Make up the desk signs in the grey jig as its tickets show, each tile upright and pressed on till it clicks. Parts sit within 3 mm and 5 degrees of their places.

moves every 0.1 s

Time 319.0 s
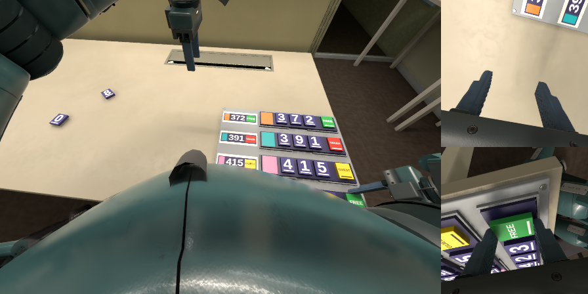C558 R585606274453588505489499401048e619523205 L479565361500600500488500401058e430523305 E492558

R500504500
R500504500
hold
hold
R500502500
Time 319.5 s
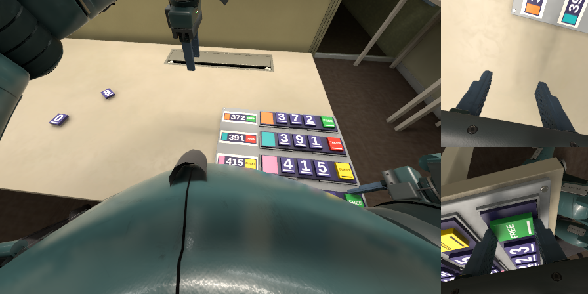C558 R585606274453588505489499401048e619523205 L479565361500600500488500401058e431523306 E492558

R500501500500500500510
hold
hold
hold
R499499500
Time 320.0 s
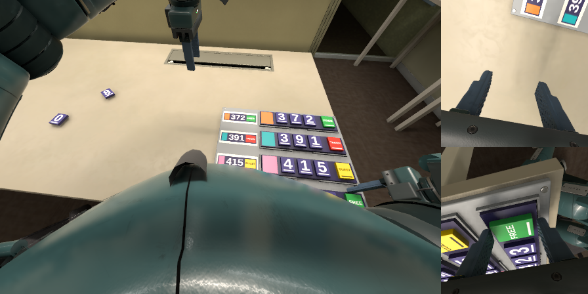C558 R585607274453588505489499401058e619523205 L479565361500600500488500401058e431523305 E492558

R499494500
R499489500
R498492499
hold
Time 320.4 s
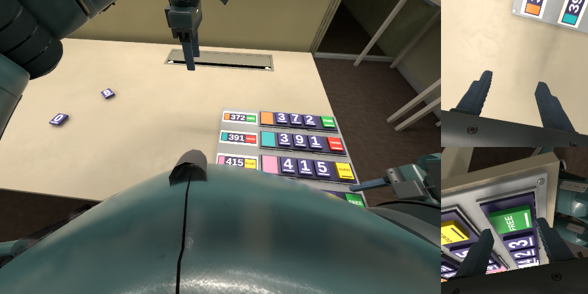C558 R585603273453588505489499401058e618522204 L479565361500600500488500401058e431523306 E492558

R499500500
R499500500500500500460
R499500500500500500460
R500500500500500500461
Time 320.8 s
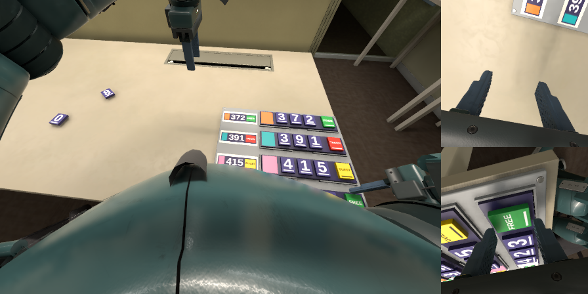C558 R584603273453588505489499401044e618522204 L479565361500600500488500401058e431523305 E492558

hold
hold
hold
hold
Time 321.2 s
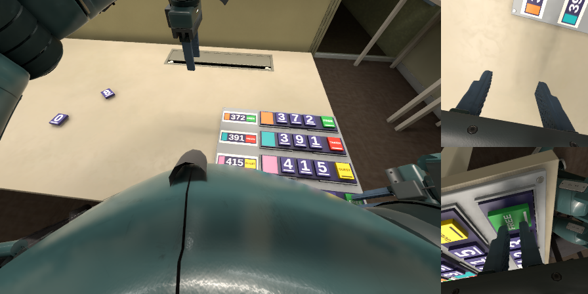C558 R584603273453588505489499401014e618522204 L479565361500600500488500401058e431523305 E492558

hold
hold
R500502500
R500504500
R500505500
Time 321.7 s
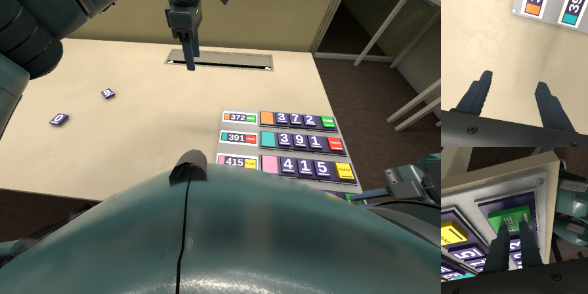C558 R584604273453588505489500401014e618522204 L479565361500600500488500401058e431523306 E492558

R500504500
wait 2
R501511499499500499500
R501516499498500498500
R501516498
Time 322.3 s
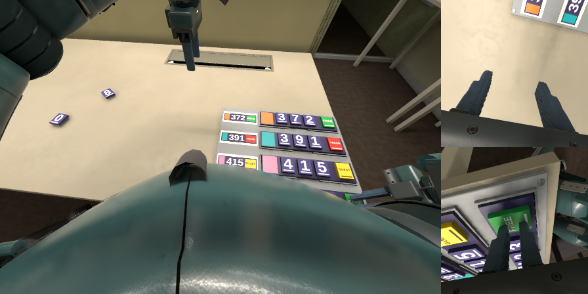C558 R585605274453588505489499401014e620522206 L479565362500600500488500401058e431523306 E492558

hold
R501516498499500499500
hold
R500515499
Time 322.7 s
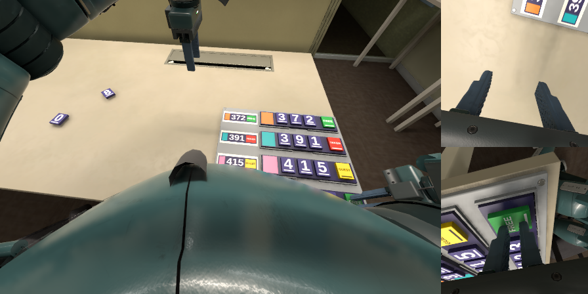C558 R585605274454588505489500401014e619522205 L479565362500600500488500401058e431524306 E492558

R500509499499500500500
R500502500e500504498
R500501500500500500500e500502500
R499501500500500500500e501500501
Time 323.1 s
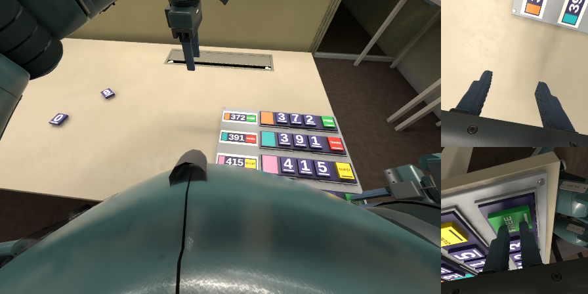C558 R584604273453588505489500401014e618523204 L479565361500600500488500401058e431523305 E492558

hold
R500500500
R500494500
R501486500
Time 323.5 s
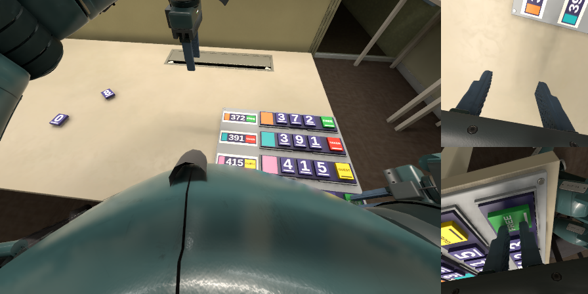C558 R584604273453588505489499401014e618523204 L479565361500600500488500401058e431523305 E492558

R507477503
R514470506500500500540
R519469509500500500540
R521471510500500500540
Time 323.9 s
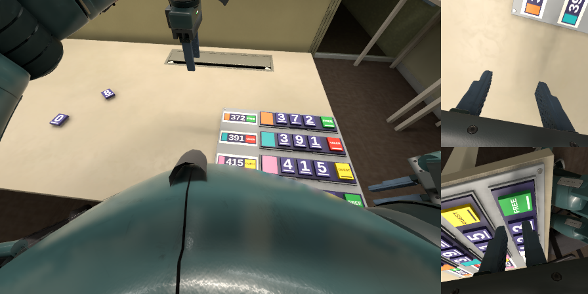C558 R589592276453588505489500401025e616521202 L479565361500600500488500401058e431524306 E492558

R517477508500500500540e501502500
R511485505500500500540
R506493503500500500540
R502498501500500500538
